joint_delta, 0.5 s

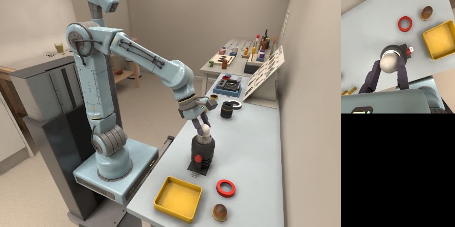R joints 13 -8 21 121 -24 44 -163, 447 37 163, 51 -11 -86, -20 -98 0, 37. Torso joints 303. Camera 567 -453 538, -36 77 -53, 90 43 0

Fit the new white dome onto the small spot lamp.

R501508507507492484521499
